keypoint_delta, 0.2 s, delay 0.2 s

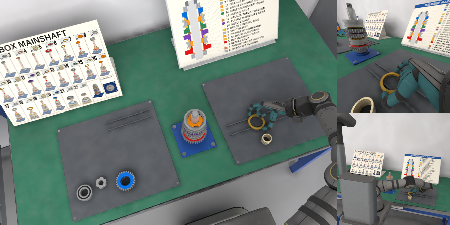R 262 969 402, -54 73 -43, -62 0 79, 39, tips 13 4 97, 13 75 98, 5 37 62. Base. Camera 983, -5 91 42, 100 5 0

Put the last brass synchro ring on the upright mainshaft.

R500500500495501505504501494t500505494i500496494m500500500
